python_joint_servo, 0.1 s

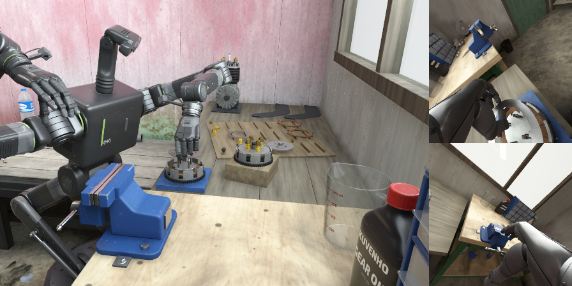R joints 140 90 -52 126 -80 103 -144, 329 -378 302, 34 0 -94, 94 1 34, 96, tips 15 -12 123, 21 106 124, 4 106 125, -13 107 122, -28 104 102. L joints 130 27 -98 109 103 -50 15, 457 -43 101, 0 0 -100, -37 93 0, 6, tips 18 -31 107, 18 -60 107, 7 -44 67, -10 -41 60, -21 -40 54. Torso joints 126. Base. Camera 1056 -906 541, -46 82 -34, 87 50 2
right.servo_j([2.444, 1.578, -0.908, 2.198, -1.402, 1.791, -2.507])
right.gripper.move(0.096)
right.move_thumb(0.015, -0.012, 0.123)
right.move_index(0.021, 0.106, 0.124)
right.move_middle(0.004, 0.106, 0.125)
right.move_ring(-0.013, 0.107, 0.122)
right.move_little(-0.028, 0.104, 0.102)
left.servo_j([2.263, 0.473, -1.719, 1.901, 1.800, -0.872, 0.258])
left.gripper.move(0.006)
left.move_thumb(0.018, -0.031, 0.107)
left.move_index(0.018, -0.060, 0.107)
left.move_middle(0.007, -0.044, 0.067)
left.move_ring(-0.010, -0.041, 0.060)
left.move_little(-0.021, -0.040, 0.054)
torso.move(0.126)
base.move(0.000, 0.000, 0.000)

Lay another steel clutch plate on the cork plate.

right.servo_j([2.444, 1.579, -0.908, 2.198, -1.401, 1.791, -2.508])
left.servo_j([2.237, 0.473, -1.741, 1.922, 1.748, -0.840, 0.284])
left.gripper.move(0.004)
left.move_thumb(0.018, -0.032, 0.105)
left.move_index(0.018, -0.059, 0.107)
left.move_little(-0.021, -0.040, 0.055)
